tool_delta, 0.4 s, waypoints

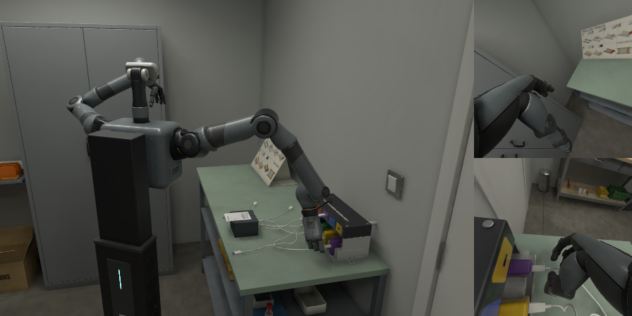R 343 750 1213, 34 91 24, -20 31 -93, 11, tips 17 27 108, 26 66 109, 6 44 75, -13 40 67. L -426 283 1861, 0 100 0, -31 0 -95, 96, tips 17 13 122, 29 -106 123, 6 -107 125, -18 -107 121. Base. Camera 1668, 0 30 95, 100 -1 0

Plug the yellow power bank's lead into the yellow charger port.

R494498470500500500501t501499500i500500500m500500500r500500500 L499500500
